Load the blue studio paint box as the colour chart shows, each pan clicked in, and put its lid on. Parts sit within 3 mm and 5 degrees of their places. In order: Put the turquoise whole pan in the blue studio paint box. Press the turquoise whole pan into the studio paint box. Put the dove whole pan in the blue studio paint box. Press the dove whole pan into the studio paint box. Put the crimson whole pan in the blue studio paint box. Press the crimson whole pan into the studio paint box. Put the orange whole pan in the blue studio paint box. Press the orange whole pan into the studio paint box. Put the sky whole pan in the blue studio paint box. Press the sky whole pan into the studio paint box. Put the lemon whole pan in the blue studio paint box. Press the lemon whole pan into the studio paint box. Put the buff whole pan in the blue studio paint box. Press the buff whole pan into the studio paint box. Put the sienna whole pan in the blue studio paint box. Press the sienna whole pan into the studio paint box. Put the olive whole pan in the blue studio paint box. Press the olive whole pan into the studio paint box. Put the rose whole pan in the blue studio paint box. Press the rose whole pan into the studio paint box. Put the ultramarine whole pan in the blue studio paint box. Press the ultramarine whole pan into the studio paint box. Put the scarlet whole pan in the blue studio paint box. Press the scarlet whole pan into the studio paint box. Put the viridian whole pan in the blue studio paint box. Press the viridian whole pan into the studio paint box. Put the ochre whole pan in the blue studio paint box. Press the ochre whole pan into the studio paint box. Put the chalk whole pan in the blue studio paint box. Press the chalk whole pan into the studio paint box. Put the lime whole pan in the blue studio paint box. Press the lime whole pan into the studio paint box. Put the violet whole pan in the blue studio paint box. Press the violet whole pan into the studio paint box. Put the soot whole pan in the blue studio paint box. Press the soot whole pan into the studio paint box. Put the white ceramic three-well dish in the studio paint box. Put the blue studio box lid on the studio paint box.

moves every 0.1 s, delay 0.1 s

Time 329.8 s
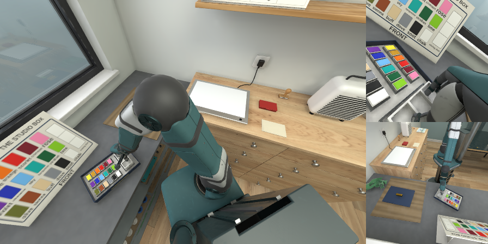C554 R416668310495599490412501547026t515518625i515574625m506544563e491542289

hold
R500504499
R500508499499500499500
R500509500
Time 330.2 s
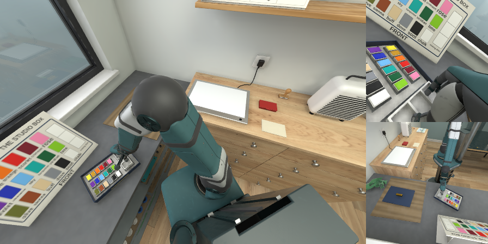C554 R416669310495599490412501547026t515518625i515574625m506544563e490542290

R499506500
R500504500t502511498i501491499m500501499
R500503500
hold
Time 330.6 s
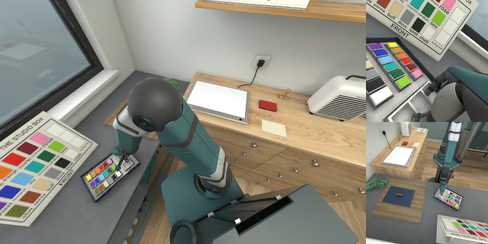C554 R416672310496599489412502547027t515518624i515574625m506545563e487544290

hold
Rt501508499i500493499
Rt500503500i500497500
Rt500499500i500501500
Rt500497500i500503500
Rt500495500i500505500
Rt500495500i500507500m500499505
Rt500497500i500507500m500499506
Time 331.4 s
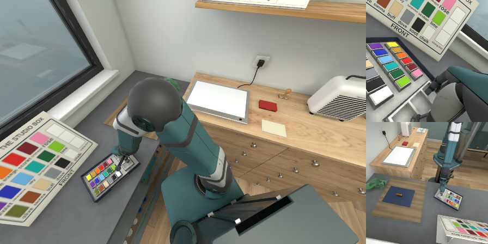C554 R416672310496599489412502547032t515514625i515577625m506545563e487544290

Ri500506500
Rm500500506
Rm500500505
R500497500m500499505
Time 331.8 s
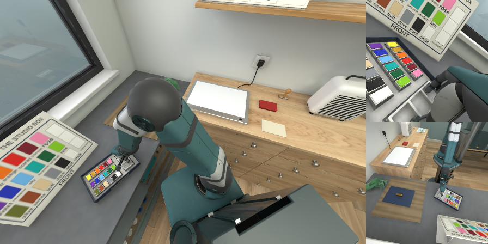C554 R416672310496599489412502547037t515512624i515584625m506544571e487544290

R500488500i501500500
R500479500i500498500
R501474500
R501474500i500498500
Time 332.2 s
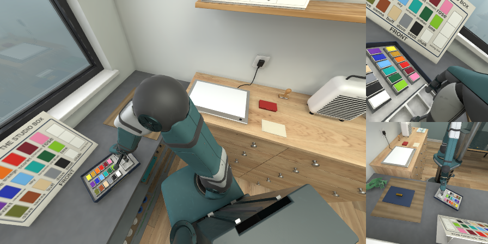C554 R416665310496599489412501547036t515512624i515583625m506543574e493541288

R500483500
Ri500499500
hold
hold
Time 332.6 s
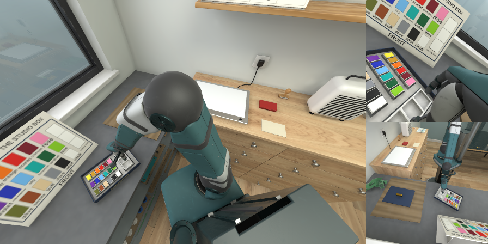C554 R416661310496599489412502547036t515512624i515582625m506543574e496539287

hold
Rt500498501i500504501m500500505
Rt500491501i502512501m499503521
Rt500482500i504518500m498523542
Rt500480498i506517499m498555545
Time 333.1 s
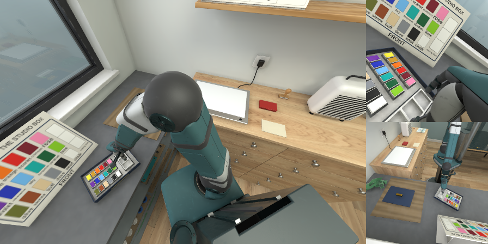C554 R416661310496599489412502547040t515509625i515586626m506543580e496539287

Rt500485497i504512498m499553530
Ri503507498m500540510
Rm500520500
hold
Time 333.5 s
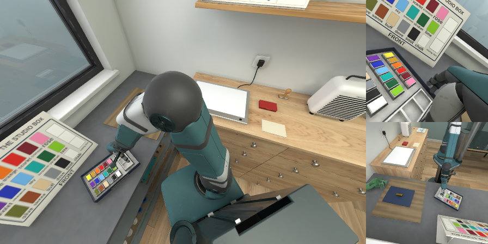C554 R416661310496599489412502547096t515490623i521604625m504597626e496539287

R501500503500500500500t500510502i500493501m500493500
R502499518502501499500t500518502i500484501m500488500
R503499535504501498500i500485501m500488500
R505499553507501497500t500512500i500488500m500488500
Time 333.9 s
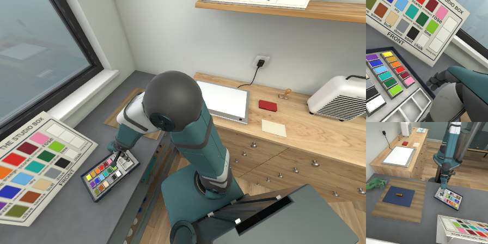C554 R416661312496599490412502548086t515496624i521598625m504598625e496539288

R507500564508501496500t500511500i500488500m500488500
R508500570509501495500t500513500i500488500m500488500
R508499573509500495500t500512500i500488500m500488500
R508499573510499495500t500510500i500488500m500488500
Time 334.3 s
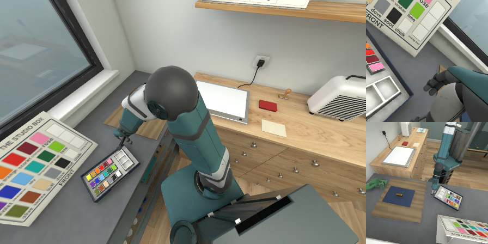C554 R418660339503600502413502549051t515514625i521580625m504582625e494542298

R509499573510499496500t500508500i500495500m500489500
R509500573510498496500t500502500i500495500m500495500
R509500574511497495500t500503500m500497500
R509500573511497495500t501502499i500496499
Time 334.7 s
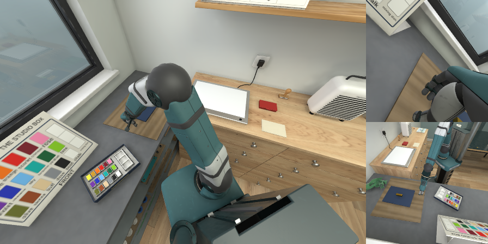C554 R421660369509598515412501547034t515522625i521571625m504571625e492548310

R510500572511496495500t500501500i500499500
R509500572512496495500t501504499i500497499m500498499
R509500570513495495500t500501500i500501500m500499500
R508500561512495496500
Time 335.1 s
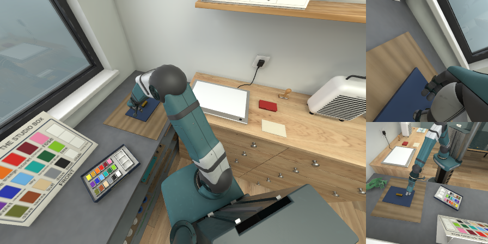C554 R424660394514595528410501543030t515524624i521569625m504570625e490554319

R507500548510496497500t500499500
R504500528
hold
R501499502501500500500
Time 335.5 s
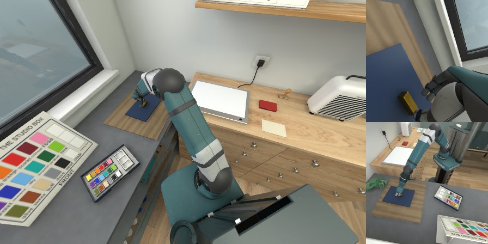C554 R427660414517590540408500539029t515525624i521569625m504569625e490561327

hold
R500501501
R499508500
R499516500
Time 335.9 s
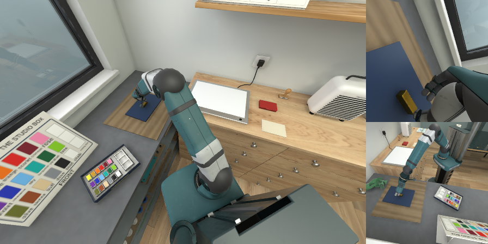C554 R427660415517590541408500539030t515525624i521570625m504569625e490561327

R500518500
R500516500
R500513500
R500513500
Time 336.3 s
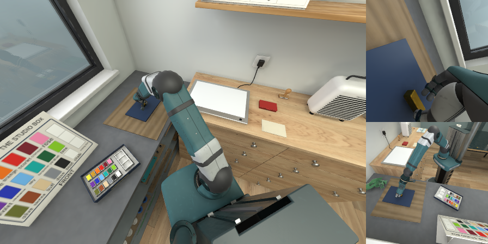C554 R427667415517590541408500538030t515525624i521570625m504569625e488565330

R500509500
Rt500504500i500497500m500495500
hold
Ri500497501m500495500
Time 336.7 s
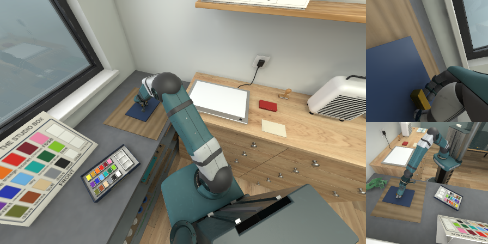C554 R427670415517590541408500538029t515525624i521569625m504568625e488566331

Rt500503501i500497501m500495500
Rt500503500i500496500m500495500
Rt500504500i500494500m500497500
Rt500505500i500494500m500500499
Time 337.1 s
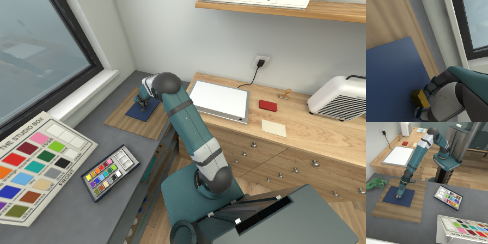C554 R427670415517590541408500538018t516530624i521564626m504562626e488566331

Ri500495500
Rt500501499i500498499m500497499
Rt500506498i499495498m500495499
Rt501511496i499492496m500493498
Rt501512496i499491497
Rt501512496
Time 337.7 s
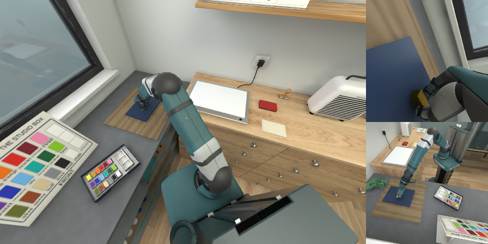C554 R427670415517590541408500538013t515532624i521561625m504561625e488566331

hold
R500499500
R500497500
R500494500
R500493500
R500493500499501501500
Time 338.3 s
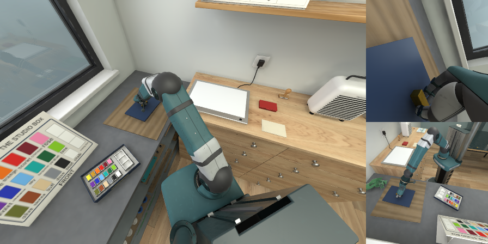C554 R427669415517590541408500538013t516532624i521561625m504561625e488566330

R500494502493508504500
R501495503487516507500
R501497504484521510500
R501498504484523511500
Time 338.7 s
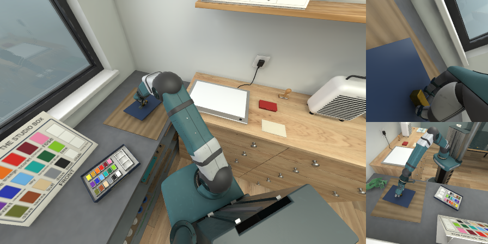C554 R427667415516595527414500552013t516532624i521560625m504561625e488566330

R502498503485524512500
R503499503487524512500
R503499502489524513500
R503499502490524514500
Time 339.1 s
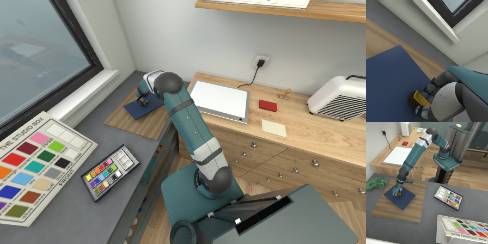C554 R427667415504600504436500577013t515532624i521560625m504561625e489567332

R504499502491525515500
R504499501492524516500
R504500500493524517500
R504500500495523518500
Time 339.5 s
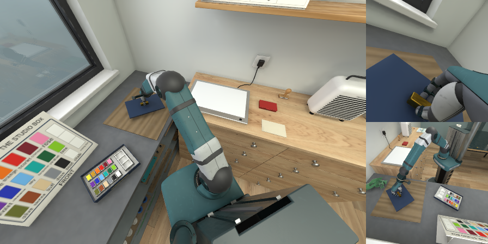C554 R427667416482598494466499594013t515532624i521560625m504561625e490566333

R505500500496522519500
R505500499497521521500
R505501498499520522500
R504502498500518522500
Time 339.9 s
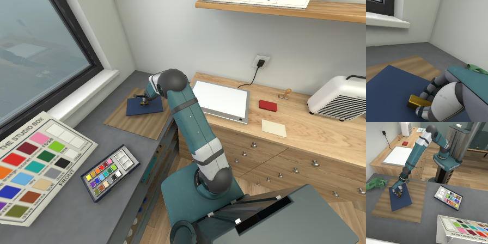C554 R428667415450587501500499600014t514532624i521559625m504561625e492564332

R503503499500511515500
R501505500
R500505500
R500505500t502510497i500495498m500496499
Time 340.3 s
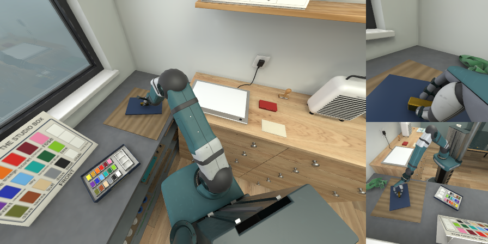C554 R428669415440580506510500600014t514532624i521559625m504561625e492565332

Rt501503500i500498500m500499500
R501501500t500499500i500501500m500501500
Rt500497500i500503500m500503500
hold
hold
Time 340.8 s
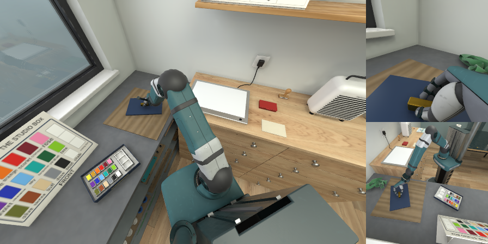C554 R428669416440580506510500600017t514530624i521561625m504563626e492565333

Ri500502500m500502500
Ri500502500m500501500
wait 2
R499500500500492490500
R498500499499486481500t501504501i500496501m500494500
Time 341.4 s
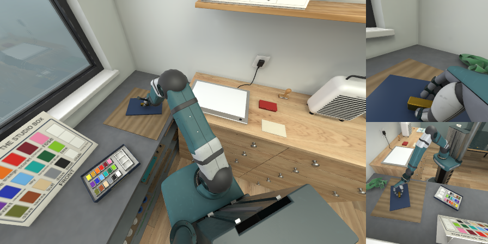C554 R428669415440580506510500600021t514529624i521564625m504565626e492565333

R499500499499488484500m500495500
Rt501505500i500495500m500495500
R501501499500499499500t501506499i500499499m500500499
R500501499t501504499i500495499m500498499
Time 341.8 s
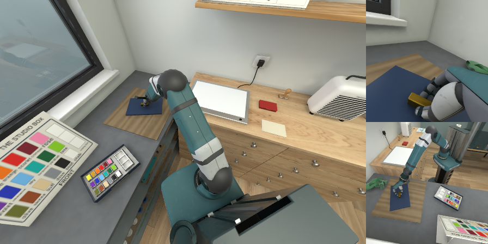C554 R428670415455590498496500600015t515532625i521562626m504562626e492565333

Rt501508498i500492498m500496499
Rt501512496i499488497m500493498
Rt501513496i499488496
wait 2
R500499499
R500494500
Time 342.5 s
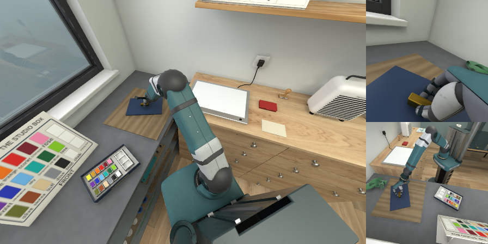C554 R428670415455589498496500600013t515533624i521561626m504561626e492565333

R500487500
R500482500t502512496i500491497m501496498
R501481500t502514496i500490497m501495498
R500487500
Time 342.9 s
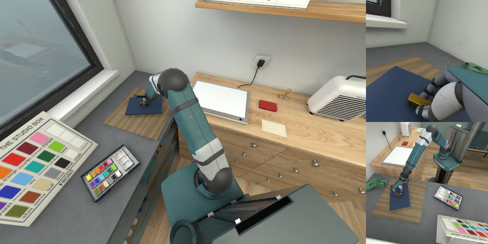C554 R428666415455589498496500600013t514532624i521560626m504561626e493563331

hold
R500499500
hold
R500497499
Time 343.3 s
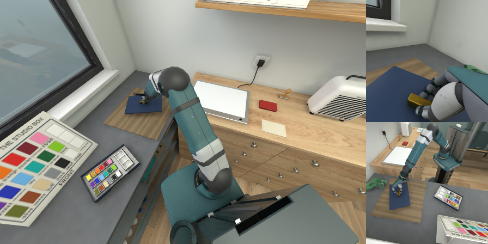C554 R428663415455589498496500600013t514532625i522560626m504561626e494561330

R499490492500499500500
R497484482500498500500
R494485467501496501500
R491491455501495501500
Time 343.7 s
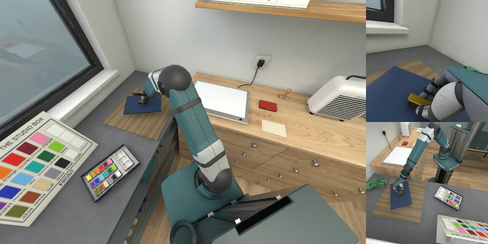C554 R428659410455589498494499600013t514532625i522560626m504561626e494559328

R490496449500494501500
R489498448500493501500
R489500447500492501500
R489500447500492501500
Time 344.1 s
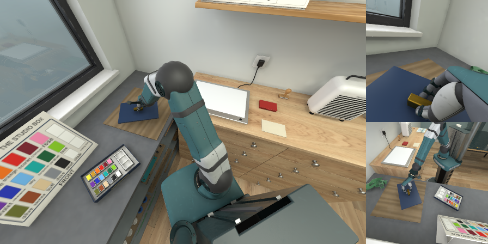C554 R424657390454589495485498599013t514532625i522560626m504561626e495551318

R489499447500492501500
R488499447500492501500
R488500446500491501500
R488500446500491501500
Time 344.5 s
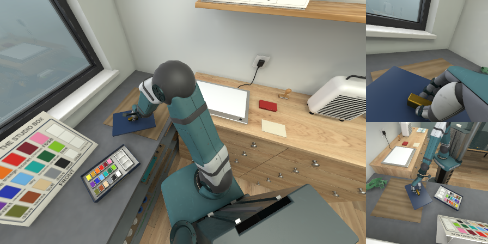C554 R419658366454588490473497596013t514532625i522560626m504561626e495545307

R488499447500491501500
R488499446500490501500
R488499446500490501500
R488500446500490501500
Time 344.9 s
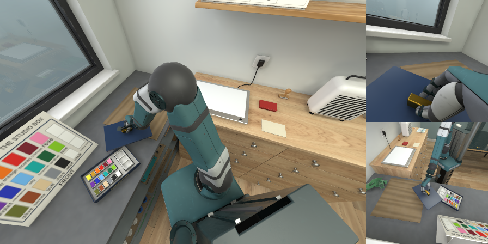C554 R415657345454588484460496591013t514532625i522560626m504561626e495542300

R488500446499489501500
R488499446499489501500t503514496
R488499446500489502500
R489499446500489502500
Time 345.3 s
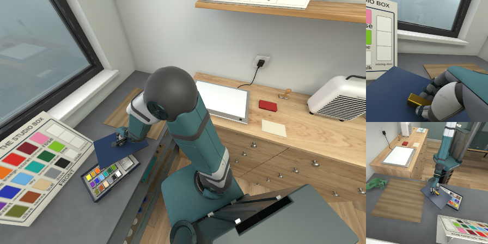C554 R412658327456587478448495586013t514532625i522560626m504561626e495541294

R489500446499488501500
R488500447499488501500
R489501453499490501500
R492502463499492501500
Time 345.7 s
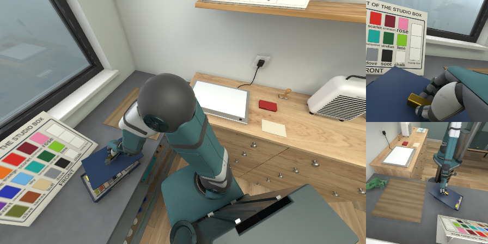C554 R407658306458586471436494576013t515532625i522560626m504561625e493540288

R494505473500494501500
R496508480500496501500
R498507488
R499503495500499500500
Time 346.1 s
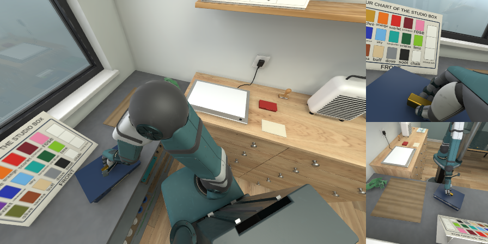C554 R405661296460586468430494571013t515532625i522560626m504561625e490541285

hold
hold
R502501501500500499500
R503503502501499498500
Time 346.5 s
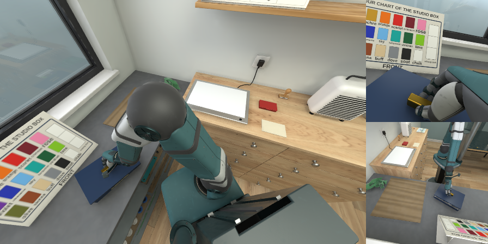C554 R405661296460586468430494571013t515532625i522560626m504561625e489542285

R503505502
R501506501
R501506501
R500505500
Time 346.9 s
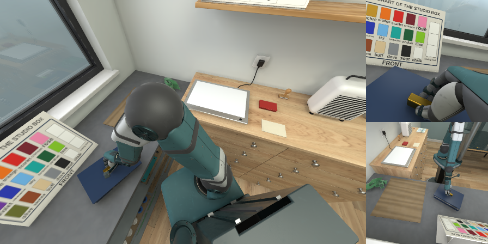C554 R406663296462587468429494570013t515532625i522560626m504561625e488543285

R499503499
R498501497500500501500
R497500497
R497500497499500501500
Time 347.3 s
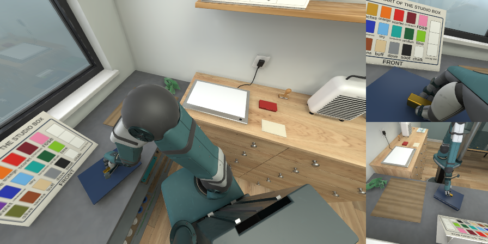C554 R405665295461587468429494570013t515532625i522560626m504561625e486544286

R498502499499500500500
R499503501500500499500
R498502503
R497501504500500499500
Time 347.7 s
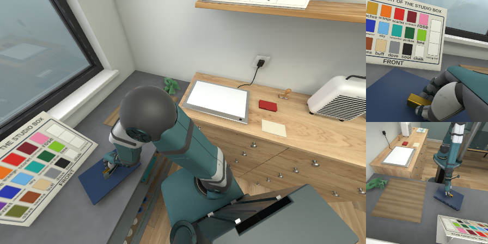C554 R404666295462587468429495570013t515532625i522560626m504561625e485545286

R497501504500500498500
R497501503
R497501503500500499500
R496501504500500499500m500497499
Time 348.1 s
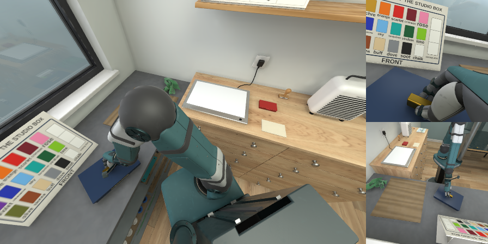C554 R403666297464588468429496570013t515532625i522560626m505561625e484545286

R498501503500500498500
R499500501500500498500
R500502500499500498500
R500502500499500498500
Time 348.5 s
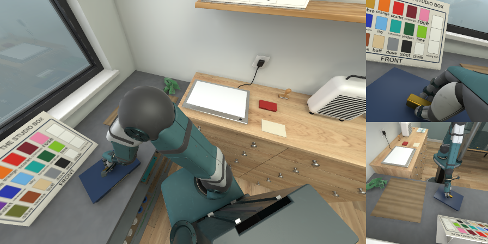C554 R403667297466588468429498570013t515531625i522559626m504560625e484545286

R500502500
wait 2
Rt501508498i499496499m500499500
Rt499500500i500499500m500499500
R500501500t500498500i500502500m500502500
R500498500t500499500i500501500m500501500
R501490500t500498500i500502500m500503500
